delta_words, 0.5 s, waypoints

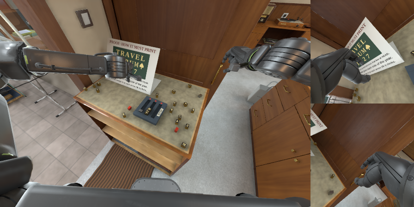R 288 226 397, 2 88 47, 4 -47 88, 19, tips 12 17 104, 12 61 105, 6 36 63, -9 34 55, -18 32 50. L -134 323 457, -15 94 31, -12 29 -95, 21, tips 12 -15 104, 12 -62 105, 5 -37 63, -9 -34 55, -18 -33 50. Base. Camera 539, 0 76 65, 100 0 0

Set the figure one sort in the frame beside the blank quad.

R right 1 tipaway 0t500500500i500500500m500500500l500500500 L right 150 down 153 away 51 tipnear 14 ccw 2 tipleft 21 close 2t500498500i500501500m500500500r500500500l500500500 B500500500
